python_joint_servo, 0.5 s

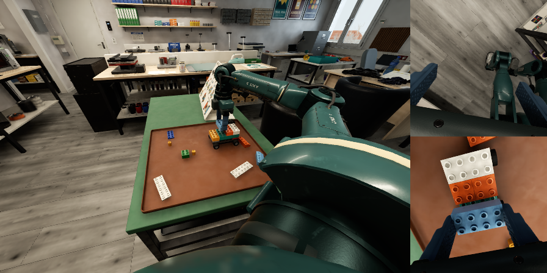R joints 88 79 -79 93 -90 100 -46, 420 -478 971, -1 -1 -100, -87 49 1, 62. L joints 133 89 -109 137 108 -106 50, 272 331 1023, 1 0 -100, 1 -100 0, 110. Torso joints 356. Base. Head -44 37. Camera 92 -60 1298, 57 -55 -60, -69 -72 0
right.servo_j([1.534, 1.374, -1.375, 1.620, -1.573, 1.741, -0.810])
right.gripper.move(0.062)
left.servo_j([2.323, 1.561, -1.896, 2.386, 1.890, -1.845, 0.877])
left.gripper.move(0.110)
torso.move(0.356)
base.move(0.000, 0.000, 0.000)
head.move(-0.766, 0.649)

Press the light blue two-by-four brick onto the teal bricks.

right.servo_j([1.516, 1.376, -1.379, 1.628, -1.570, 1.710, -0.808])
right.gripper.move(0.053)
